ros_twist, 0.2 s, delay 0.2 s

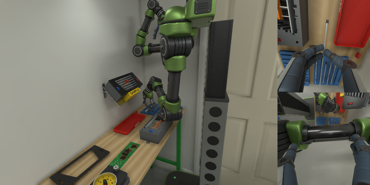R 253 -230 1513, 0 0 -100, 100 0 0, 126, tips 0 -75 146, 12 74 147, -12 74 147. L 363 -113 964, 0 -2 -100, 99 -11 0, 0, tips 0 7 145, 12 -7 146, -12 -7 147. Base. Camera -54 969 1471, 40 -86 -31, -92 -40 -7

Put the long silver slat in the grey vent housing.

right_twist: {linear: {x: 0.000, y: 0.002, z: 0.000}, angular: {x: 0.00, y: 0.00, z: 0.00}}
right_gripper: {position: 0.126}
right_thumb: {thumb_x: 0.000, thumb_y: 0.000, thumb_z: 0.000}
right_index: {index_x: 0.000, index_y: 0.000, index_z: 0.000}
right_middle: {middle_x: 0.000, middle_y: 0.000, middle_z: 0.000}
left_twist: {linear: {x: -0.117, y: 0.235, z: -0.002}, angular: {x: 0.00, y: 0.00, z: 0.00}}
left_gripper: {position: 0.000}
left_thumb: {thumb_x: 0.000, thumb_y: 0.000, thumb_z: 0.000}
left_index: {index_x: 0.000, index_y: 0.000, index_z: 0.000}
left_middle: {middle_x: 0.000, middle_y: 0.000, middle_z: 0.000}
cmd_vel: {linear: {x: 0.000, y: 0.000}, angular: {z: 0.00}}
